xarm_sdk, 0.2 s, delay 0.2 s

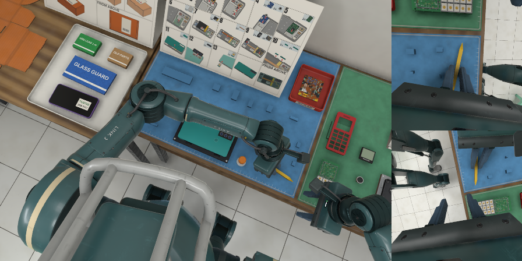R 289 -292 97, 0 34 -94, 100 -1 0, 46. L 369 -199 15, -8 -33 -94, -98 21 1, 14. Base. Camera 128 -62 949, 26 12 -96, 40 -92 -1
right.set_servo_cartesian([289.3, -291.8, 97.1, 179.9, -19.7, 89.7])
right.set_gripper_position(359)
left.set_servo_cartesian([369.4, -198.8, 14.9, 179.6, -19.7, -102.3])
left.set_gripper_position(109)
base.move(0.0, 0.0, 0.0)

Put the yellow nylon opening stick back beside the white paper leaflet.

left.set_servo_cartesian([369.7, -198.6, 15.0, 179.6, -19.7, -102.2])
left.set_gripper_position(1)
